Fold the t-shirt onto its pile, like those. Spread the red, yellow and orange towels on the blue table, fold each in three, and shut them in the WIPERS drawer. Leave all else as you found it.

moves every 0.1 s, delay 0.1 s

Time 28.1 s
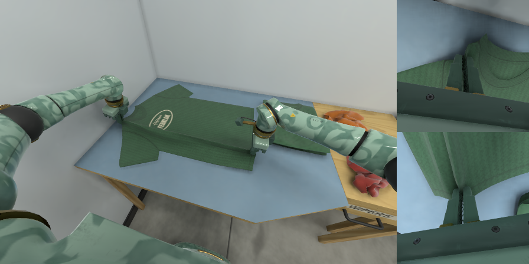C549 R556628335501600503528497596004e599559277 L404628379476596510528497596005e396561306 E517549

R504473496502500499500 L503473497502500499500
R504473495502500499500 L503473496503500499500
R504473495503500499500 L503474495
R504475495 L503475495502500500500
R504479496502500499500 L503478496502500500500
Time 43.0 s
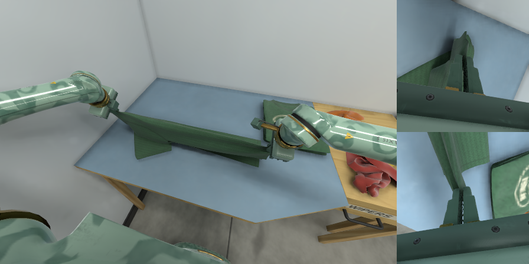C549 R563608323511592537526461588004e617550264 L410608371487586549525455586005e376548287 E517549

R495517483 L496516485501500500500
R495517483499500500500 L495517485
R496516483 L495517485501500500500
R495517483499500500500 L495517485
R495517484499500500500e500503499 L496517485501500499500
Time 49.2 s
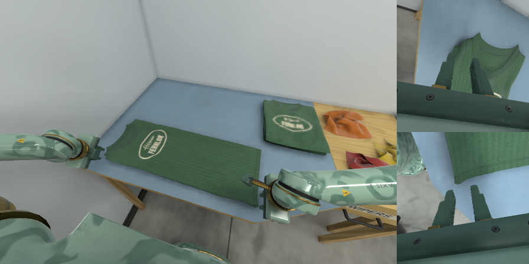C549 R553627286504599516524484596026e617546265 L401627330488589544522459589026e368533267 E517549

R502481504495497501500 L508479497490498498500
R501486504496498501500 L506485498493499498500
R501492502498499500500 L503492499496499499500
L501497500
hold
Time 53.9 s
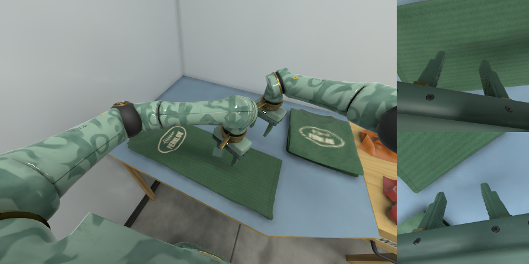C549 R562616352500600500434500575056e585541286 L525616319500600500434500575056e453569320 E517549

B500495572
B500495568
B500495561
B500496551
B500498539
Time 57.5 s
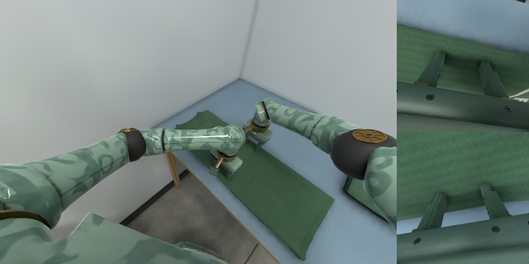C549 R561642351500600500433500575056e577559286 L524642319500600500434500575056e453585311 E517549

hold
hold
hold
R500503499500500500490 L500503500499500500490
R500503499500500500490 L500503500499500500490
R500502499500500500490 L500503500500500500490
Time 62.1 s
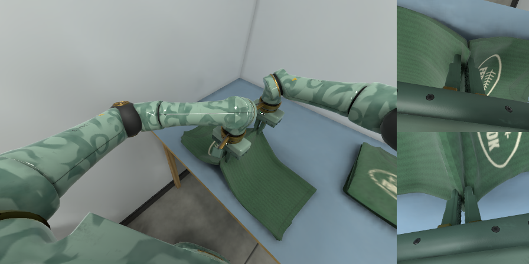C549 R561615351500600500434500575007e586540286 L524615319500600500434500575008e453567320 E517549

R499467499 L500468500e502479506
R499467499 L500468499e502476506
R500468499 L500467499e501473506
R500468500 L500467500e503475504
R500467500 L500467500
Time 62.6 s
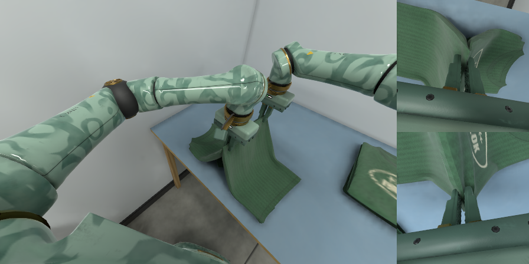C549 R561597351500600500433500575007e587529284 L524597319500600500434500575008e454554324 E517549

R499466500 L500467499
R499466499 L500466499
R500465499 L500465500
R500465499500501500500 L500465500
R500465499 L500466500e503474498
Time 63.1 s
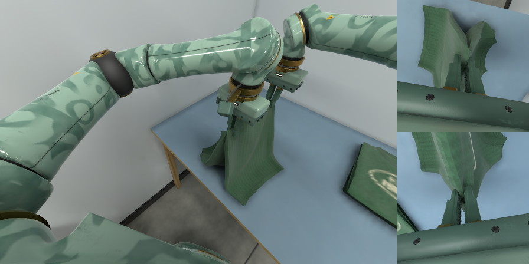C549 R561579351500600500433500574007e585519283 L524579319499600500434500575008e455539325 E517549

R500467500 L500467499e501479498
R499470499 L500470499e502478497
R500474499500503501500 L500473500500503501500
R501475498502506501500 L499475502501506501500
R502478495503508501500 L496478504503508502500
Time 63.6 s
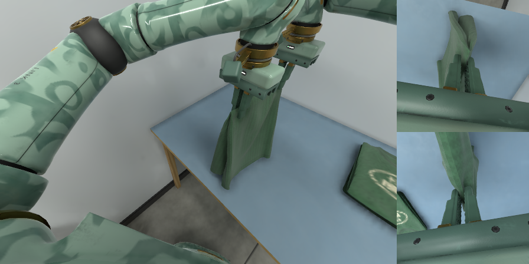C549 R561562351500600500435499576007e582511281 L524562319499600500435499576008e456526323 E517549

R504479493503510502500 L493480507504510502500
R504482492503511503500 L492482509503511502500
R504485491503510502500 L492485510503511502500e495484496
R504488492504510502500 L493489509504510502500e495484496
R503492492504511502500 L494491509504510502500e494489497
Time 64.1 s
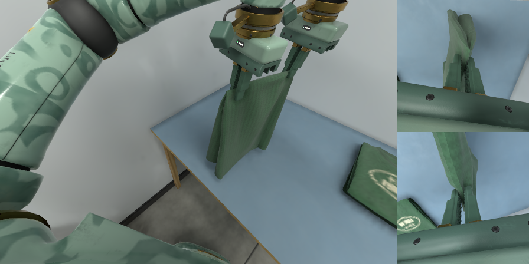C549 R562551348497600506449493586007e588505276 L521551323496600505450493586008e454517321 E517549

R502493492504511502500 L494492509504511502500e496495499
R501496492503510501500 L494495509505511501500e494498500
R501495493504510501500 L495496510505511501500e494498500
R500496492504510501500 L495496509504511501500e496498500
R500496491504511502500 L496496509504511501500e496498500
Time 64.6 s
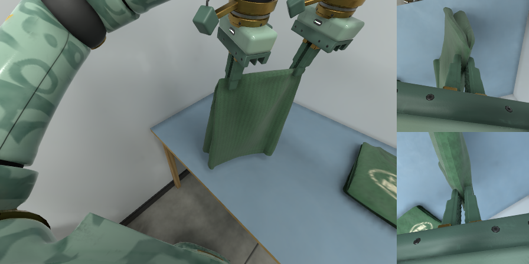C549 R564549344497599514468485593007e596503270 L518549328495599514468485594008e452514321 E517549

R500497492504511502500 L496497509504510501500e495502501
R500497492504510501500 L496497510505510501500e495502501
R499497492504510501500 L496497510504511501500e495501501
R498497492504511501500 L496497509504511501500e495501501
R499497492504511500500 L497498509504510501500
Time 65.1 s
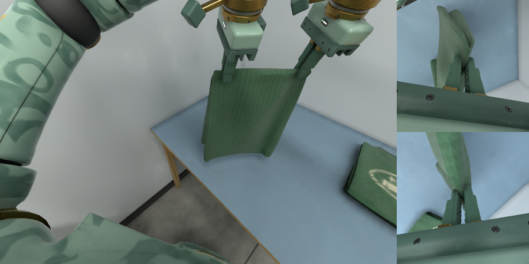C549 R564547340498597522487477597007e602502265 L516547334497598522487478597008e449514321 E517549

R499498493504510500500 L497498510504510500500
R498498493504510500500 L498498510504511499500
R497498492504511500500 L498498510504511500500
R497497492504511500500 L498498509505511500500
R497498492504510499500 L499498510505511499500e494508503
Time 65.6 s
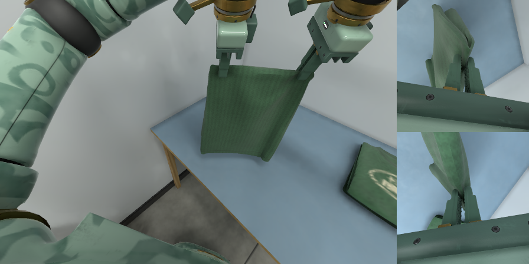C549 R563546336503595530506470595007e605500262 L515546339502596529507471596008e447519323 E517549

R496499492503510499500e500498498 L499499510504511499500e494507502
R496499493503510500500e500497497 L500498510503510500500
R497498493503509500500 L500499508503508500500
R498498494503507500500 L500499506503506500500
R498499496502505500500 L500499504503505499500
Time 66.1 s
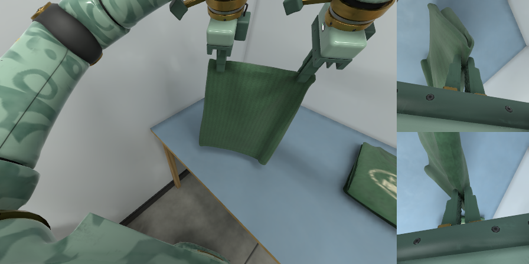C549 R561545332510593535523464590007e605498260 L515546345508594534524465591008e444523324 E517549

hold
L500500500500501500500
R500499499
L500499499
hold
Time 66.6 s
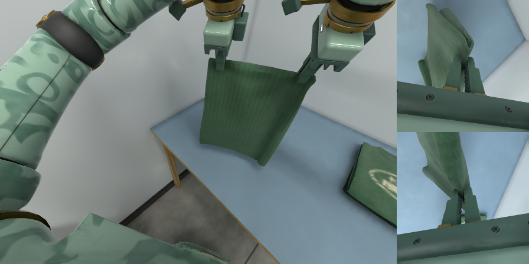C549 R561545331511593536527463589007e605498259 L515546346510593535527463589008e444525324 E517549

hold
hold
hold
hold
hold
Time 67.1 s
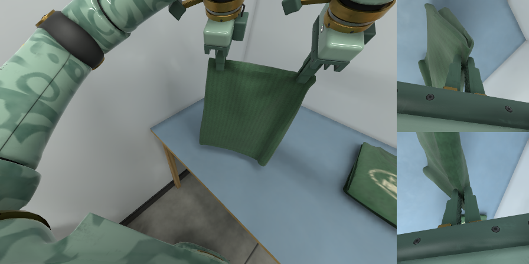C549 R561545331511593536527463589007e605498259 L515546346510593535527463589008e444525324 E517549

hold
hold
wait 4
B500497497
B500490490
B501481480
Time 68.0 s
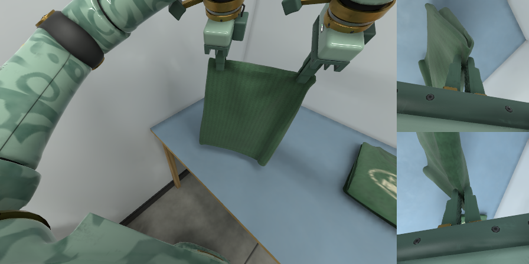C549 R561545331511593536527463589007e605498259 L515546346511593535527463589008e444525324 E517549

B501471469
B500462460
B500455453
B500450447
B500445442
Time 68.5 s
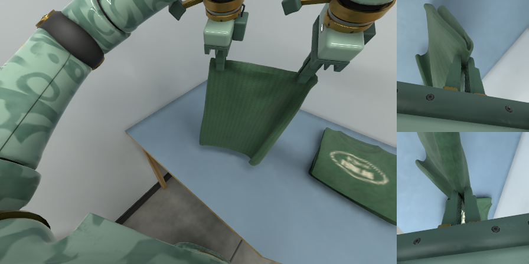C549 R561545331511593536527463589007e605497259 L515546346511593535527463589008e444525324 E517549

B500443439
B500442439
B500443440
B500447444
B500452449
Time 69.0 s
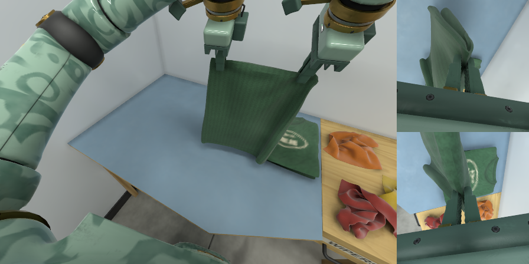C549 R561545331511593536527463589007e604498259 L515546346510593535527463589008e444525324 E517549

B500458455
B500465463
B501474473
B501484483
hold
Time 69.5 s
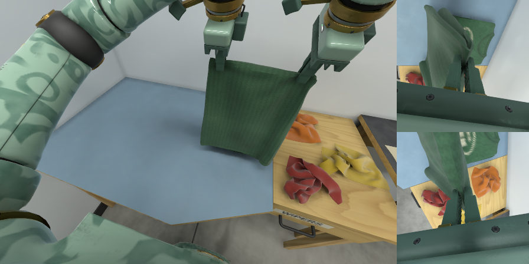C549 R561545331511593536527463589007e604498260 L515546346510593536527463589008e443525325 E517549

hold
hold
hold
hold
hold
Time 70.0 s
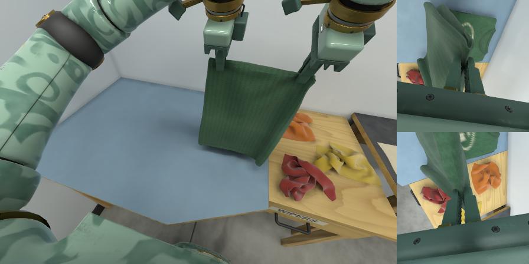C549 R561545331511593536527463589007e605498259 L515546346511593536527463589008e444525324 E517549

hold
hold
hold
hold
hold
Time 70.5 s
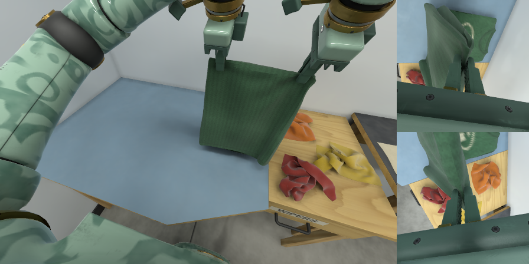C549 R561545331511593536527463589007e605498259 L515546346510593536527463589008e444525324 E517549

hold
hold
hold
E492497
E471490
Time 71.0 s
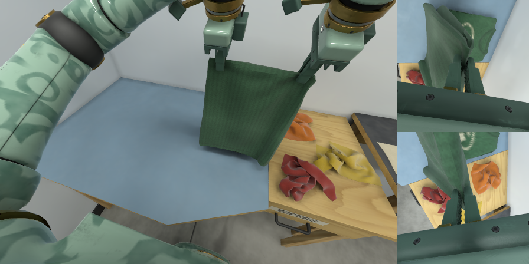C549 R561545331511593536527463589007e605498259 L515546346510593536527463589008e444525324 E517549

E446482
E433478
E443481
hold
hold
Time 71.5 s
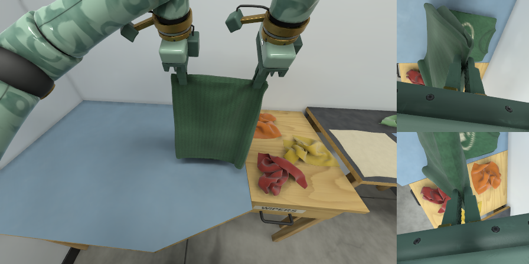C544 R535547342502593537505463593007e595499283 L486547345502593537505463593008e423527307 E503544

hold
hold
hold
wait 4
R500498499e500501500 L500498499e500500500
Re500503499 Le500500501
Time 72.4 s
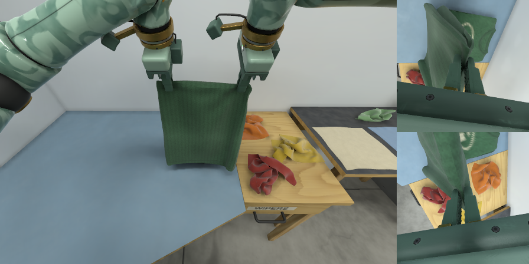C543 R528547343500593537500463593007e592500287 L480548344500593537500463593008e419527302 E500543

Re499506499 Le501501501
Re499507499 Le501502501
Re499508499 Le501502501
Re498509499 L500498499e501502501
R500498499e498511499 Le502503501
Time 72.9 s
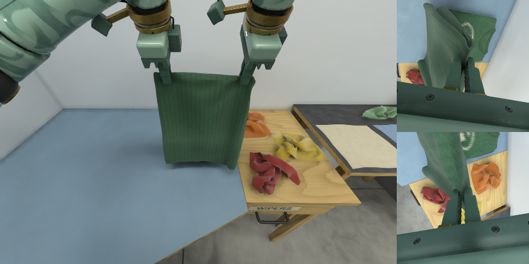C543 R528540341500593537500463593007e591496285 L480540341500593537500463593008e419521300 E500543

Re498511499 Le502504501
Re498511500 Le502504501
Re497511500 Le502503501
Re497511500 Le502504500
R500500499e497510500 Le502504500
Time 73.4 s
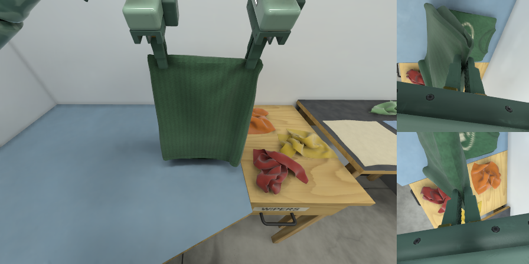C543 R528529336500593537500463593007e590491280 L480529337500593537500463593008e420512296 E500543

R500500500e497509500 L500500500e502503500
Re498507500 Le501503500
Re498505500 Le501503500
R500500499
L500500499
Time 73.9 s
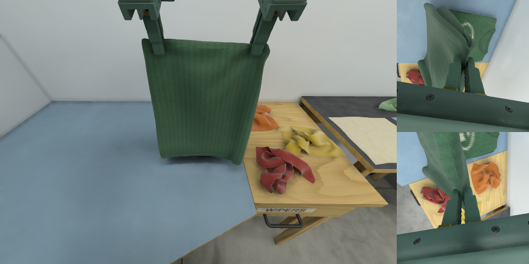C543 R528522333500593537500463593007e589488276 L480522334500593537500463593008e421506293 E500543

R500500500
hold
hold
hold
hold
hold
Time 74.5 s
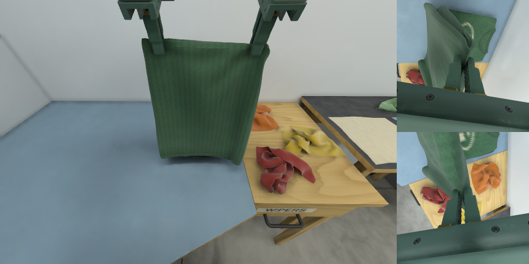C543 R528522333500593537500463593007e589488277 L480522334500593537500463593008e421506293 E500543

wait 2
R500499503502500500500 L500499504502500500500
R500498508503500500500 L499498509503500500500
R499498514504500500500 L499498514505501500500e501501501
R499498519506500500500 L499499518506501500500
R499498523508501500500 L498498522508500500500
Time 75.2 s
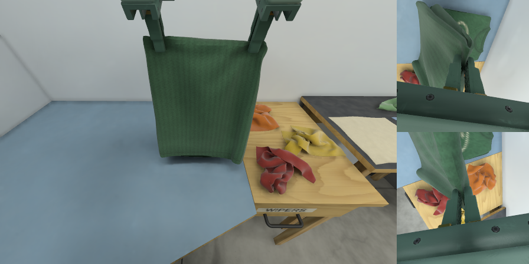C543 R528521338500591542500458591007e588488277 L480522338500591542500458591008e421507294 E500543

R499498524509500500500 L498498524509500500500
R500498525509500500500 L499498525509500500500
R500498526509500500500 L499499525509500500500
R499498525509500500500 L499499525509500500500
R499498525509500500500 L498499525509500500500e507519508
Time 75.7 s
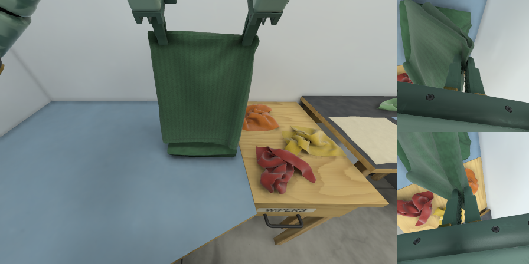C543 R528521351500583555500445583007e586491281 L479521352500584555500445584008e424513297 E500543

R499498525509500500500 L498498524509500500500e507521508
R500499525509500500500 L499499524509500500500
R500499525509500500500 L499500525509500500500
R500498525509500500500 L500499525509500500500
R499499524509500500500 L499498525510500500500
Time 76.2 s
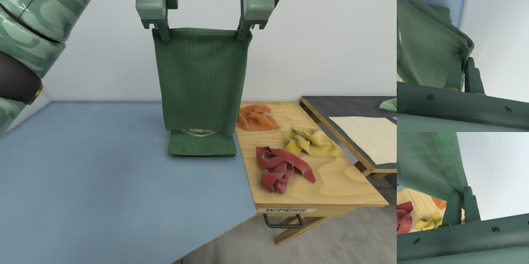C543 R527520366500574567500433574007e584494285 L478521366500575567500433575008e428523301 E500543

R499499524509500500500 L499499525510500500500e508516505
R500499525508500500500 L500499524509501500500e508515504
R500499525508500500500 L500500525509500500500
R500499525508500500500 L500499524509500500500
R500500525508500500500 L500499524508500500500
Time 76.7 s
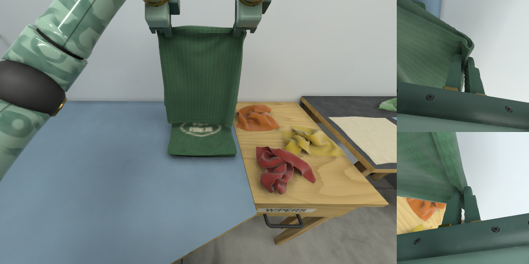C543 R527521380500563577500423563007e580499289 L478521380500563577500423563008e432530303 E500543

R500500525508500500500 L499500525508500500500
R499500524507499500500 L500501525508500500500
R499499524507499500500 L500500524508500500500
R500500525508500500500 L500500524508500500500
R500501525508500500500 L500500524508500500500
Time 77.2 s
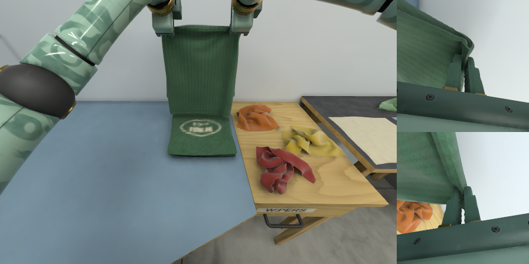C543 R527521394500553585500415553006e576504294 L478521394500553585500415553007e435531304 E500543

R500501525508500500500 L501501524508500500500
R499501524508500500500 L501501524508500500500
R499500524508499500500 L500501524508500500500
R499500525507499500500 L500501525508500499500
R499500525507500500500 L501501525507500499500
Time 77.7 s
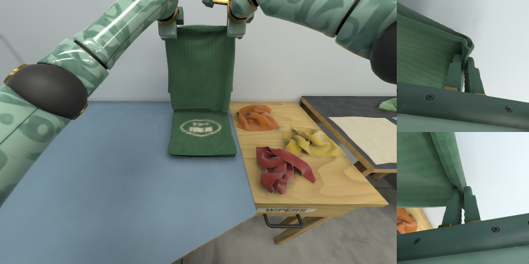C543 R527522408500541591500409541006e568512298 L478523408499542591500409542007e441531304 E500543

R499501523507500500500 L501501522507501500500
R500501519507500500500 L501500519507501500500
R500499515506500500500 L501500515505500500500
R500499510504500500500 L501499510504500500500
R500499505 L500498504
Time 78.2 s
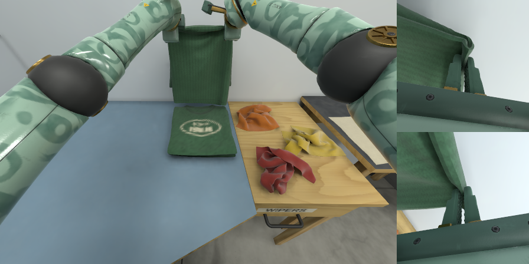C543 R527524419500532595500405532006e556520301 L478524419500533594501406533007e452528302 E500543

hold
hold
L501498499501499500500
hold
hold
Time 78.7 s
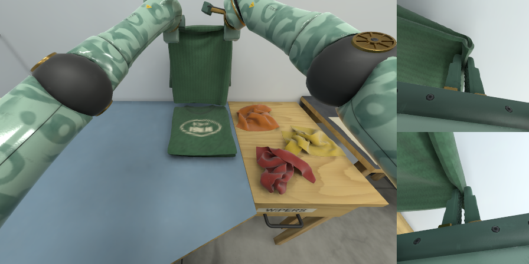C543 R527524420500531595500405531006e553521302 L478524420499531595500405531007e455527302 E500543

hold
hold
hold
hold
hold
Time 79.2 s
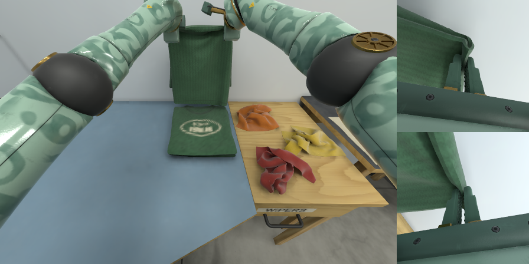C543 R527524420500531595500405531006e553521302 L478524420499531595500405531007e455527302 E500543

hold
R500498498
hold
hold
hold
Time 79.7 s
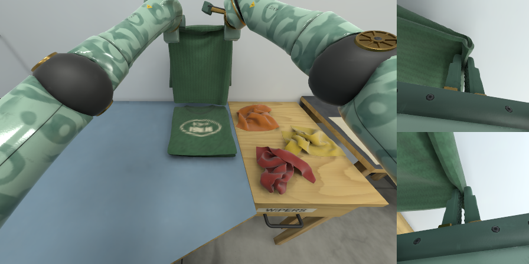C543 R527524420500531595500405531006e554521302 L478524420499531595500405531007e455527302 E500543

hold
hold
hold
hold
hold
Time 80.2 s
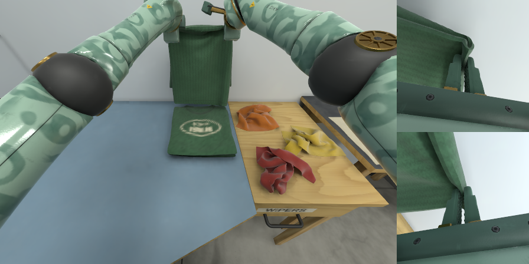C543 R527524420500531595500405531006e554521302 L478524420499531595500405531007e455527302 E500543

hold
hold
hold
hold
hold
hold
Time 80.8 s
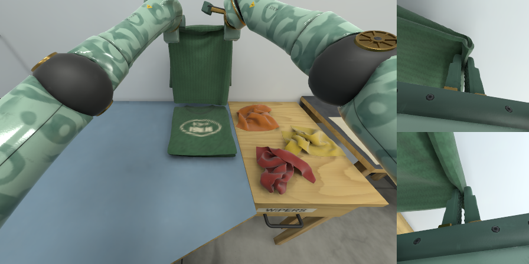C543 R527524420500531595500405531006e554521302 L478524420499531595500405531007e455527302 E500543

hold
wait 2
B501500500
B504500500
B508500500
B511500500
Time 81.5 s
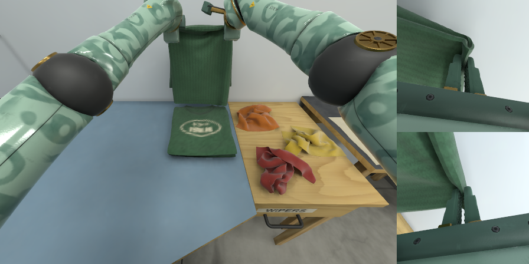C543 R527523420500531595500405531006e554521302 L478524420499531595500405531007e455527302 E500543

B511500500
B510500500
B508500500
hold
R500499499
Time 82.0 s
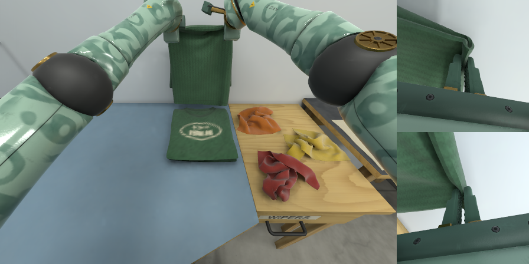C543 R527524420500531595500405531006e554521301 L478524420499531595500405531007e455527302 E500543

hold
hold
hold
hold
hold
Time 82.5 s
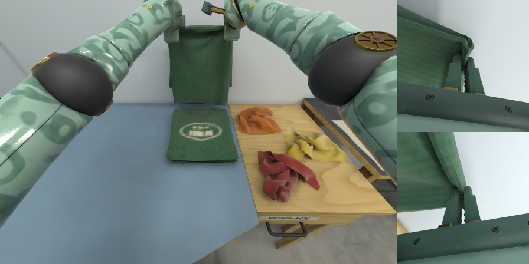C543 R527524420500531595500405531006e554521302 L478524420499531595500405531007e455527302 E500543

hold
R500499499 L500499499
hold
hold
hold
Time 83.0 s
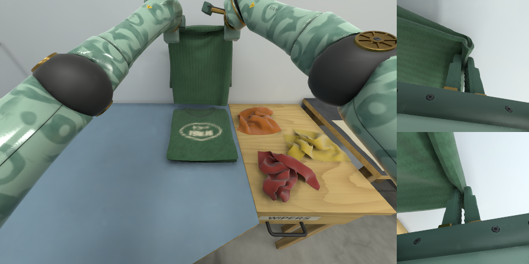C543 R527524420500531595500405531006e554521302 L478524420499531595500405531007e455527302 E500543

hold
hold
R500502498 L500502498
R500506497 L500506497
R499511495 L500510495
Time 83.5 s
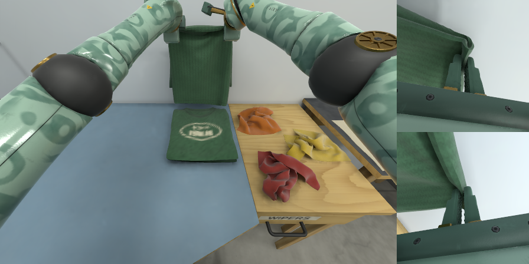C543 R527524420500531595500405531006e555521302 L478525419499531595500405531007e454528302 E500543

R500514492 L499512492
R500516489500499500500 L499513489500500499500
R500515487499499500500 L500513487499500499500
R500514485498500500500 L500513485498500500500
R500513483497500500500 L500512484498500500500
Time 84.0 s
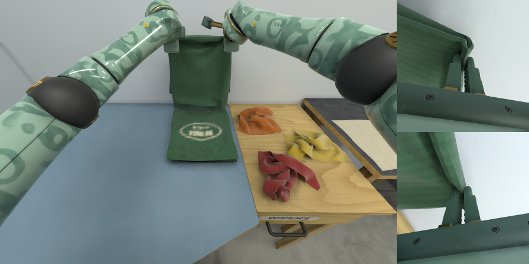C543 R527532415499532595500405532006e565521302 L478532415499532595500405532007e442537304 E500543

R500513482497500500500 L500512482498500500500
R501512482497500500500 L500512481497500500500
R501512482497500500500 L500512482497500500500
R500513482497500500500 L500512483498500500500
R499513483497500500500 L500512483498500500500
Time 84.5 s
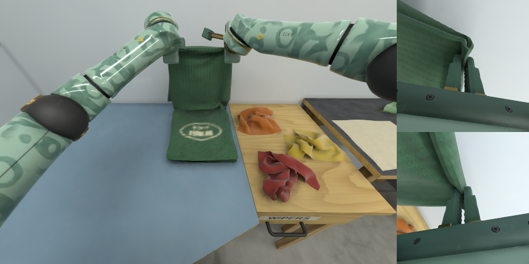C543 R527539406499536593500407536006e575519300 L478539406499537593500407537007e434545304 E500543

R500514484 L499513484498500500500
R500514484498500500500 L500514484498500500500
R500514483497500500500 L500514484497500500500e490508498
R500513483 L501513484
R500514484498500500500 L500513484498500500500
